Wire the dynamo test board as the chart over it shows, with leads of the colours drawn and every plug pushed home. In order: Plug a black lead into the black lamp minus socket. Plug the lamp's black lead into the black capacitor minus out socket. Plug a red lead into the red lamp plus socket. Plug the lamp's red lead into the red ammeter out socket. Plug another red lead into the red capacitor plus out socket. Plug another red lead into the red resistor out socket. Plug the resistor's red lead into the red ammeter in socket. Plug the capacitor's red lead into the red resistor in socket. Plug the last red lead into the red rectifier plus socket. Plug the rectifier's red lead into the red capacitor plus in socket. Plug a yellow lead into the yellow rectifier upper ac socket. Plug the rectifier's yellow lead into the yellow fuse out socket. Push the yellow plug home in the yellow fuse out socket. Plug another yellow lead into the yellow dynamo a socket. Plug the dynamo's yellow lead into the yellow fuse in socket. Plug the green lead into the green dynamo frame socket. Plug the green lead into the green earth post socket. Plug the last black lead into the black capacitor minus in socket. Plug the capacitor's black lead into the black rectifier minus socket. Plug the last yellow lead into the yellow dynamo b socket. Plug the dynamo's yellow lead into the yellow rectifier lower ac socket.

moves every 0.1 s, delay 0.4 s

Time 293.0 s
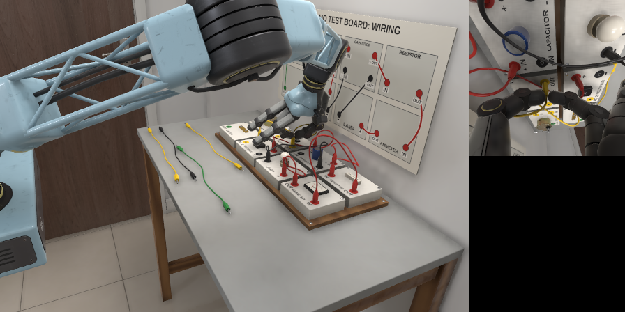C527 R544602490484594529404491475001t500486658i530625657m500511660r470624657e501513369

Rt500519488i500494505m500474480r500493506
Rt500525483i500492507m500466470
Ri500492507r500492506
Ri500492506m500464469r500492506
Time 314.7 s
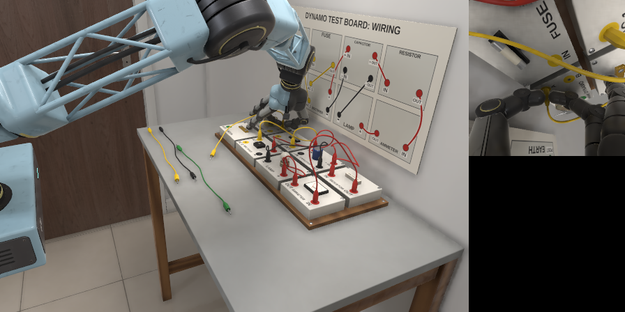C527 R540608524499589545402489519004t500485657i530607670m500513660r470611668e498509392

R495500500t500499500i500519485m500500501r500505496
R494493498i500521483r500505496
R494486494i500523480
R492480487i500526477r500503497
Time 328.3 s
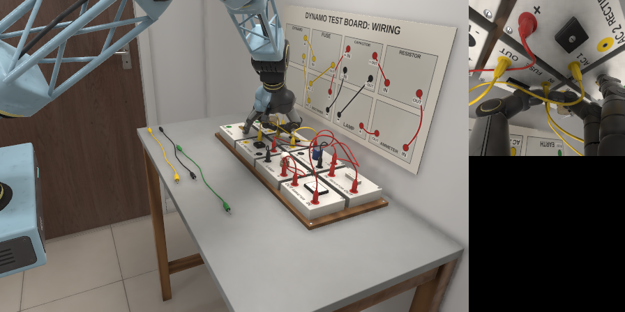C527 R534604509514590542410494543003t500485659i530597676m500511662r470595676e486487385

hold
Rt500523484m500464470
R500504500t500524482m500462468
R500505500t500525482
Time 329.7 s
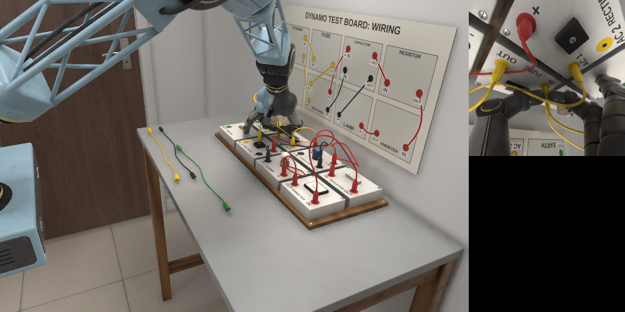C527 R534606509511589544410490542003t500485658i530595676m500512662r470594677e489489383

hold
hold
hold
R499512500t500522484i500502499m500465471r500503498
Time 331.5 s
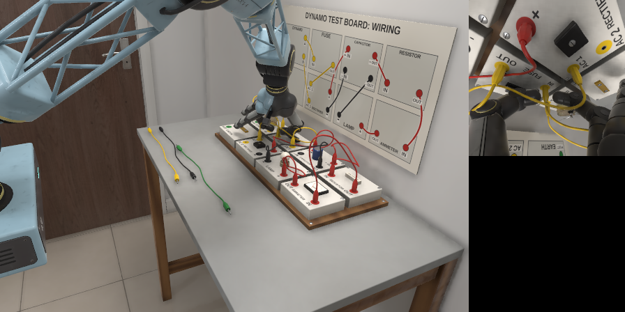C527 R534604507511589543410490543018t500478658i530624657m500519660r470624657e488489383

R492471483495495503500
R486484470492492504500
R479494457489489504500
R473499447486486505500
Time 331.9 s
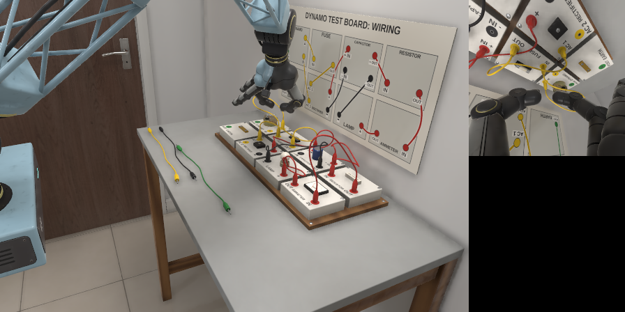C527 R532583504511589543410490543017t500479658i530622659m500519660r470625657e482480376

R471500443484485505500
R471501443483485504500
R470502443483484503500
R470502443483484503500
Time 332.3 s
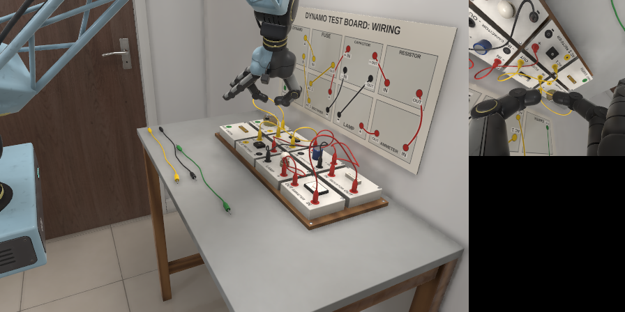C527 R526577493503594535406491534017t500479658i530623659m500519660r470625657e479476368

R470502442483485502500
R470504443483486501500
R472513449484487500500e485487495
R477524456486489499500e493494499
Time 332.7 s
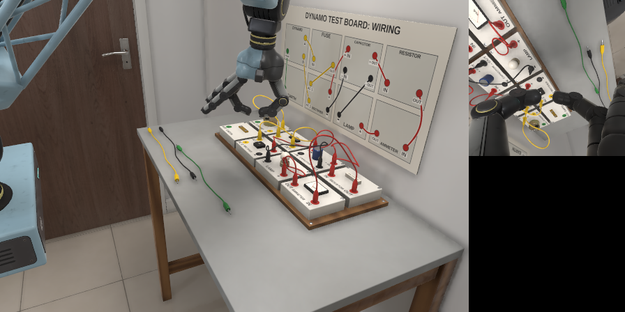C527 R512577464493599509401492511017t500479658i530623659m500519660r470625657e473470359

R482541465489491499500
R485553474491493500500
R490556483494495500500
R495551490497497500500
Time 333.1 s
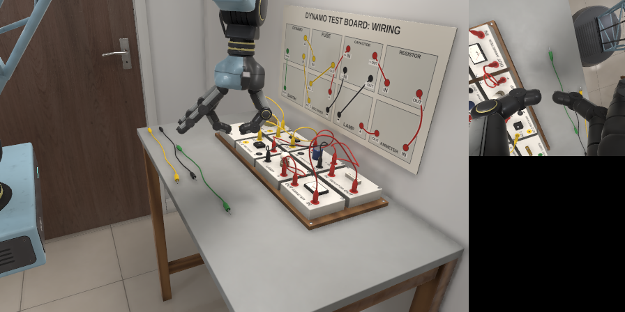C527 R501579443494599488400493494017t500479658i530623659m500519660r470625657e464462355

R497539495e521520508
R499528499e516516505
R499514500e508508503
R499504500500500499500e502502501
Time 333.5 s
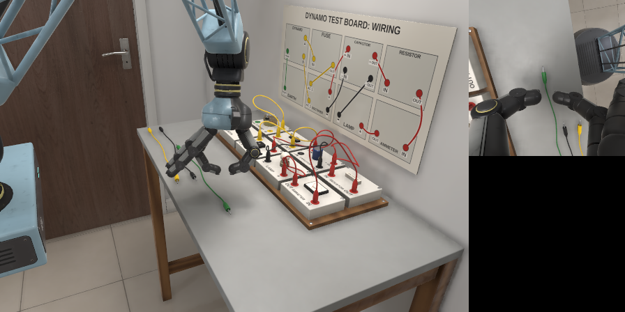C527 R495603430497597474402493484017t500479658i530623659m500519660r470625657e469466358

hold
hold
R502504496500495500500
R503509492500490500500
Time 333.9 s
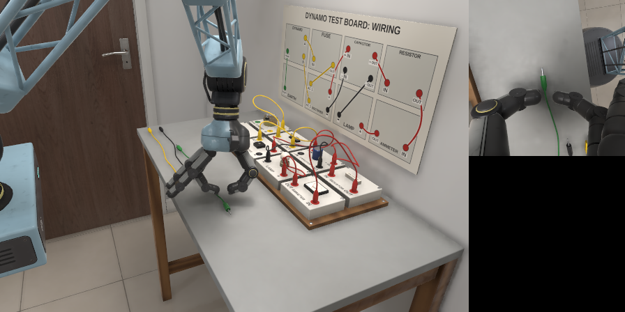C527 R494613430497596474402492483017t500479658i530623659m500519660r470625657e476473361

R503513490500489500500
R503513492500491500500
R502512496500495500500
R500511499500498500500
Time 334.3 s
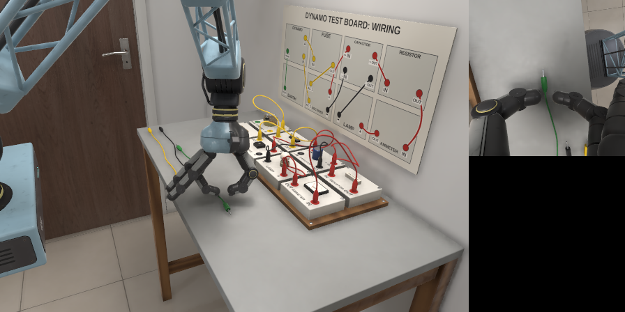C527 R495614429499596473403493478017t500479658i530623659m500519660r470625657e476473360

hold
hold
hold
hold
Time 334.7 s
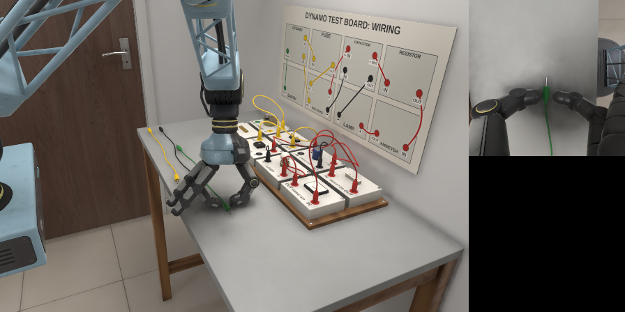C527 R496620426502596473406493468017t500479658i530623659m500519660r470625657e478475359

Rt500501500i500502498m500498500
R500499500t500505500m500495500
hold
R500499500i500502498m500495500
Rt500504500m500495500
Rt500503500m500495500
Rt500504500m500495500
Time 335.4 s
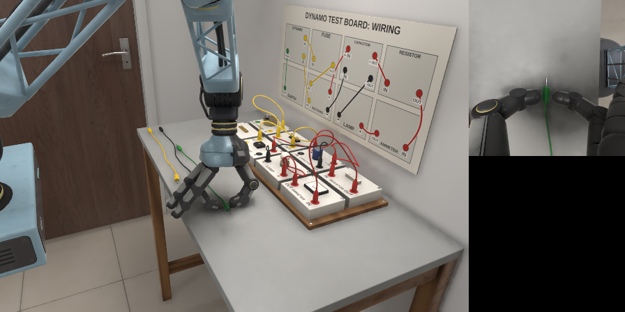C527 R496621426502596473406493468015t500479658i530623659m500518660r470625657e479476360

Rt500501499i500502498m500497498r500499501
Rt500501498i500500499m500495497r500496504
R500498500t500503497i500499501m500493496r500494505
R500487500t500504498i500499501
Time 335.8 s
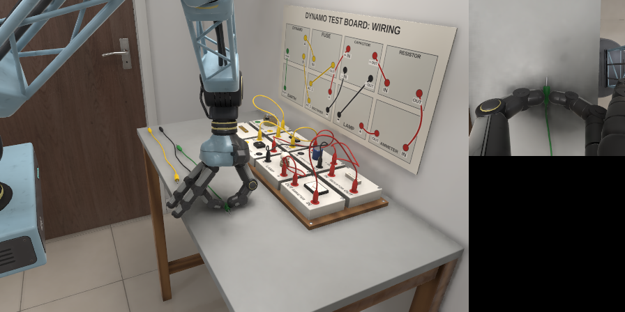C527 R496620426502596473406493468004t500484658i530622660m500513661r470625657e478476360

R500472500t500505498r500496503
R500455500i500499501m500493496r500495504e475476488
R500444501t500506497i500497503m500492496r500492505e469473486
R500446504501500501500i500496503m500491495r500492506
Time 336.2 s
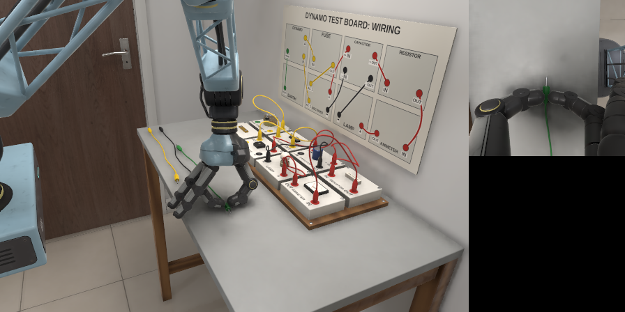C527 R496619426502596473406493468004t500484658i530619662m500512660r470620661e478476359

R499455511502501501500i500496503m500490495r500493504
R498471528504502502500t500507496i500496503m500489494r500494504
R496485545507503503500i500496503r500495503
R494495557509503504500t500508495i500496503m500488493r500496503
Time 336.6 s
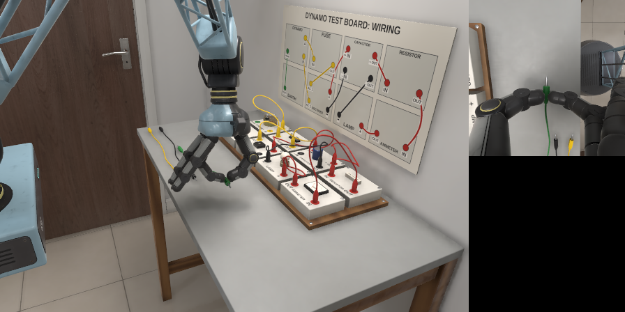C527 R495599426502596474406494468004t500484658i530617664m500512660r470613666e468466355

R493499561510504503500i500497502m500487493r500496502e524517518
R493501563511504503500e524519520
R493502564512503503500t500509494i500498501m500486492r500496502
R493502564512503503500t500510494i500497502m500485491r500497502
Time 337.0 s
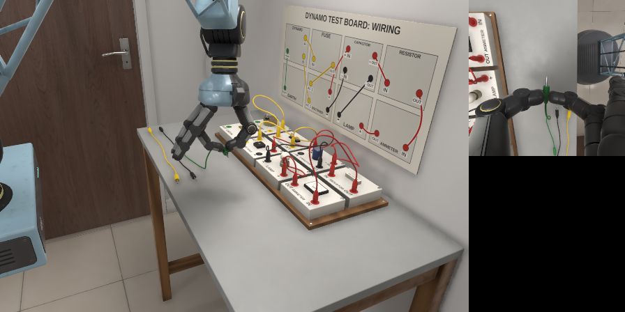C527 R494588438499598480405493470004t500484658i530613667m500512660r470607670e464462356

R494501564513504503500i500496503r500496502
R498502564513504503500i500495503m500484490r500496502
R501502564512504503500t500511493i500497502r500495502
R504504564512504502500i500499500
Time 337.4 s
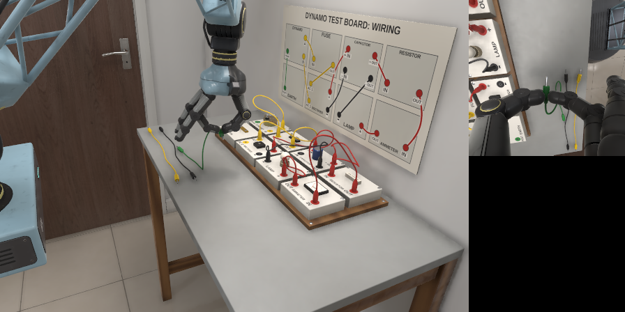C527 R490588468493600497404493474003t500484658i530609669m500512660r470602672e473470366

R506506564513504502500i500498501r500497501
R507507563513504502500
R508510563513504502500i500496502
R507517560512504501500
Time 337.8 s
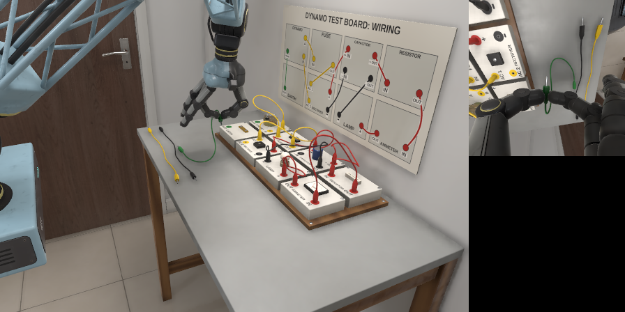C527 R489589493489599512403492478003t500484658i530605672m500511660r470598675e481478378

R507525555511503501500
R505530544509503501500i500497501r500499501
R504533530507502500500
R502531515505501499500i500497501
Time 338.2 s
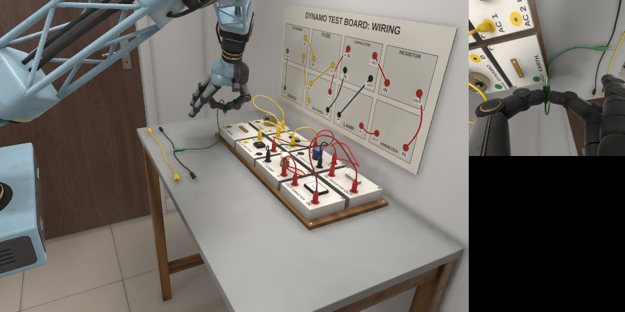C527 R492592524486594531402491483003t500484658i530602673m500512660r470595676e488490391

R501527504i500496502
R500517500
Rt500510494i500497501m500486492
Rt500507496i500497501m500490495r500499500
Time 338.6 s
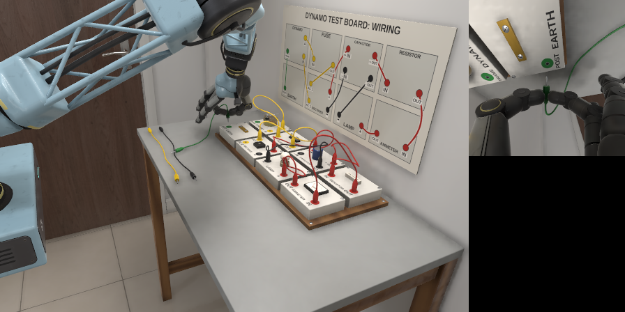C527 R494605541486590541402491485003t500484658i530598675m500512660r470595676e492503403

Rt500505497i500499500m500492496
R501500499
R501497496r500501500
R501493493
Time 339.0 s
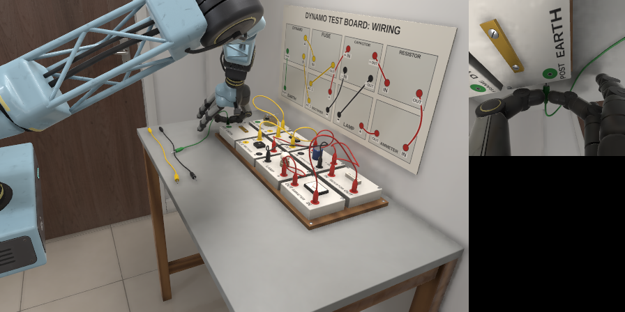C527 R494611541486590542401492485003t500484658i530595676m500512660r470594677e494506404

R501490492498500500500
R501490493497500500500
R501491492497500500500
R502492490496500500500
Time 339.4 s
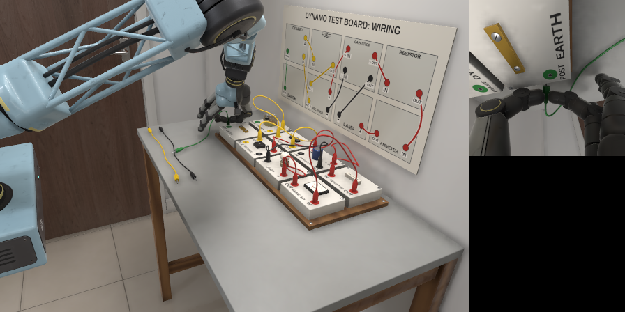C527 R494610540487590542401492485003t500484658i530594676m500512660r470594677e494506404

R502494490496500499500
R501496491497500499500
R501497492498500500500
R501498494498500500500
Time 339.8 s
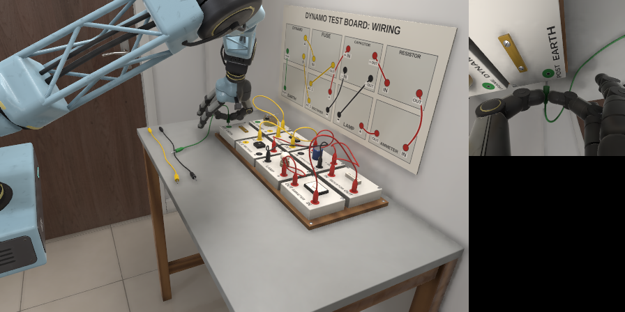C527 R495606537487591539401492486003t500484658i530594676m500511660r470594677e493503402

R500498498
R499495500
R500488500500501500500
R502484500500503500500
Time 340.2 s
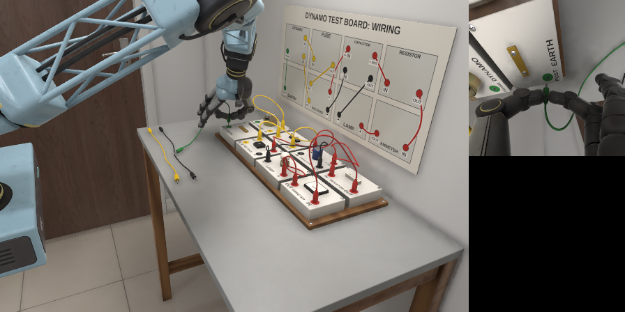C527 R496604533487593535401492486003t500484658i530594676m500512661r470594677e492500400

R506485502500510499500
R512489503500518499500
R516491505500525498500t500506497m500491495
R519493505499530498500t500507496m500489494
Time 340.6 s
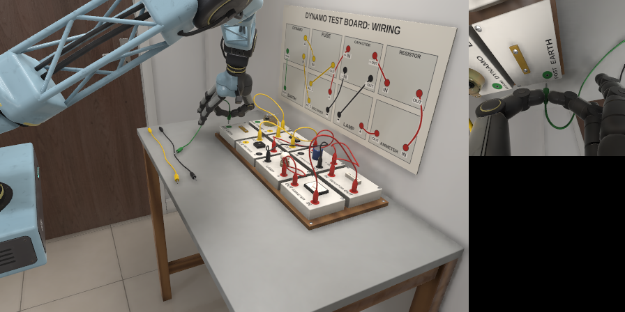C527 R495602533488593535401492487003t500484658i530594676m500511661r470594677e491498400

R519492506499532498500t500508495m500487493
R520492506499532498500t500509495m500486492
R520492506499531497500t500510494m500484491
R520492507499531497500t500511493m500483489
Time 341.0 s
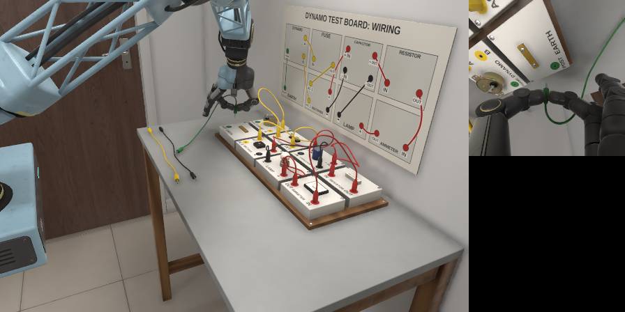C527 R501596534500593536402494517003t500484658i530594676m500512661r470594677e485489402

R520493507498530497500
R519496506498528498500
R513504505499521498500
R508512503499513499500
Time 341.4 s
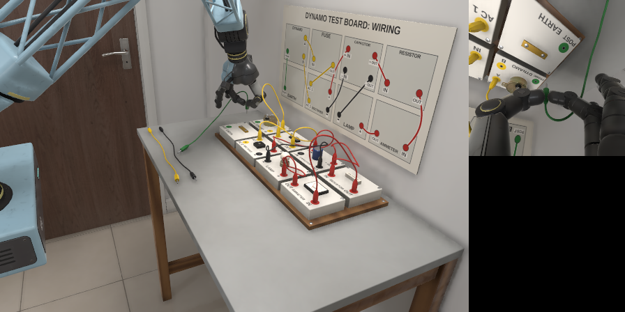C527 R509594537516593532417496556003t500485659i530594676m500511661r470594677e472479414

R504519500499506499500
R502521500
R499513500t500510494m500485491
Rt500507496i500499500m500489494r500499500
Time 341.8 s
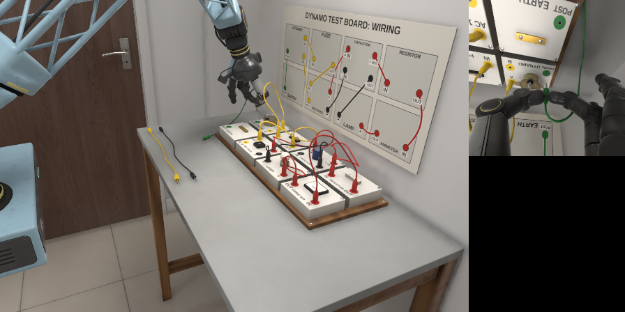C527 R517593539529593520447498585003t500485659i530594676m500511661r470594677e464477426

R500500499t500506497m500491495
Ri500501500
Ri500501500r500501500
hold
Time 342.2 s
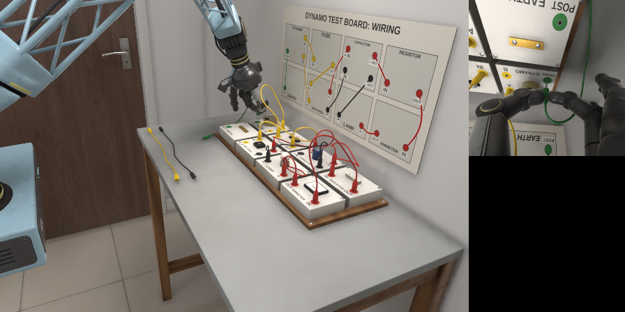C527 R518600540531593519450499586003t500485659i530594676m500511661r470594677e464481430

R500500500
hold
hold
hold
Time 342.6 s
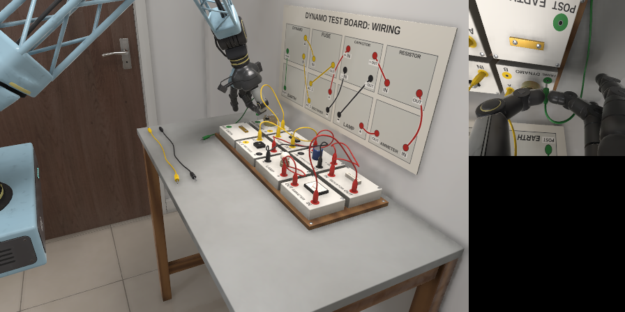C527 R518600539531593519450499586003t500484659i530594676m500511661r470594677e464480430

hold
hold
hold
hold
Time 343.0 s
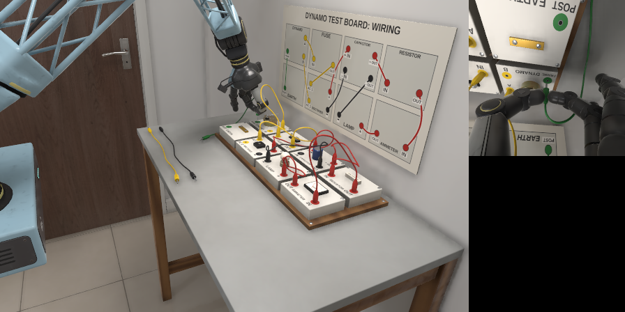C527 R518600539531593519450499586003t500484659i530594676m500511661r470595677e464481430

hold
hold
hold
hold
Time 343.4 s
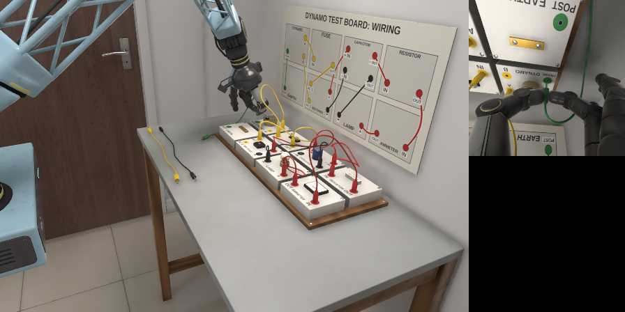C527 R518600539531593519450499586003t500484659i530594676m500511661r470594677e464481430

hold
R499503501498500499500
R499506503497500497500t500508495i500501499m500488493r500501499
R499507504t500509495m500486492
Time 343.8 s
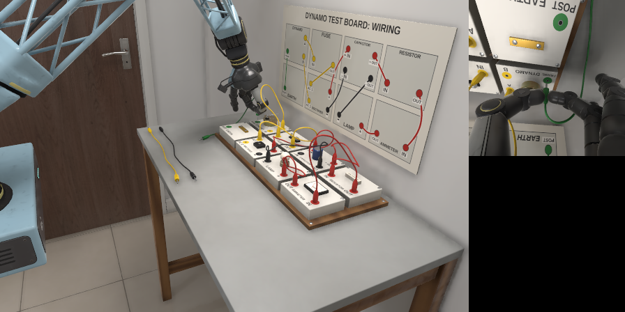C527 R518600539531593519450499586003t500484659i530594676m500511661r470594677e464481430

R501505502499500499500i500501500
R503504500
R502504500
R500504500
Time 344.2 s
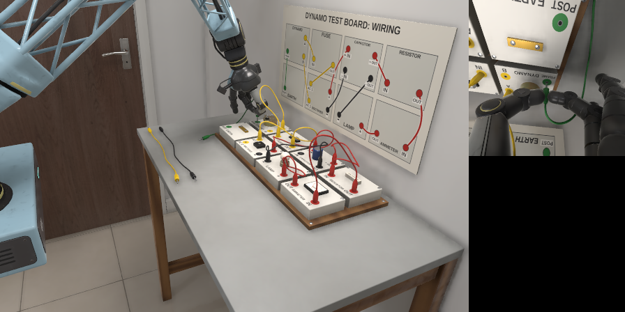C527 R518602540533593516450503586003t500484659i530594676m500511661r470595676e463481432

R499504499502500501500
R500505499506500504500t500510494i500499500m500484491r500499500
R500505498510500506500t500512493m500482489
R501505498509500505500t500513492m500479486
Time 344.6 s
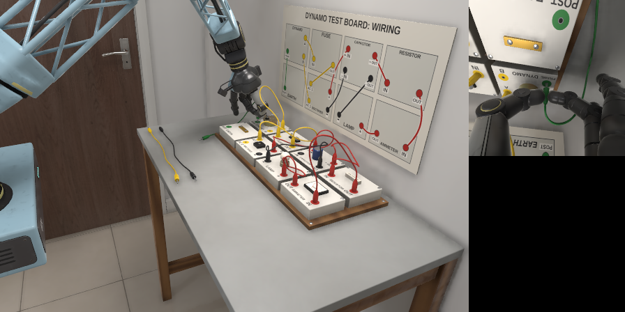C527 R519604541533593516450503586003t500485659i530596676m500511661r470595676e463483434

R500504500t500515491m500476484
R500504501t500517490m500474482
Rt500518488m500472479
hold
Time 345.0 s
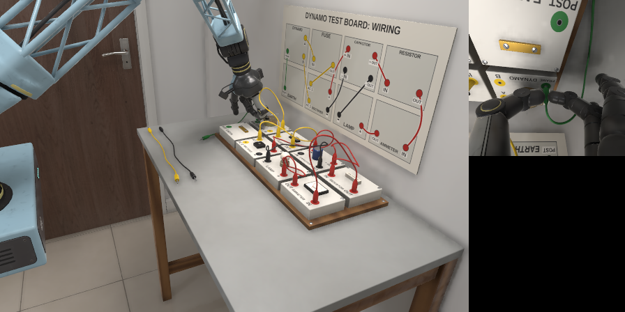C527 R519605540528593525450492586003t500485658i530594676m500512661r470594676e466483430

Rm500471479
hold
hold
hold
